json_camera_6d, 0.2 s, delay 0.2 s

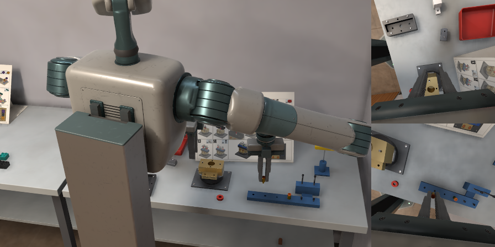R 294 204 1702, 5 85 52, 100 -2 -5, 12. L 31 118 1830, 5 85 52, 22 -52 83, 35. Base. Camera 2019, -4 -85 -52
{"right": {"position": [0.294, 0.204, 1.702], "rotation": [0.034, -0.525, 0.851, 0.998, -0.023, -0.054], "gripper": 0.012}, "left": {"position": [0.031, 0.118, 1.830], "rotation": [-0.975, -0.076, 0.209, 0.218, -0.517, 0.828], "gripper": 0.035}, "base": [0.000, 0.000, 0.000]}

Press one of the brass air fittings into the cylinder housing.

{"right": {"position": [0.183, 0.176, 1.734], "rotation": [0.149, -0.522, 0.840, 0.988, 0.039, -0.151], "gripper": 0.000}, "left": {"position": [-0.073, 0.104, 1.881], "rotation": [-0.975, -0.083, 0.206, 0.219, -0.515, 0.829], "gripper": 0.034}, "base": [0.000, 0.000, 0.000]}
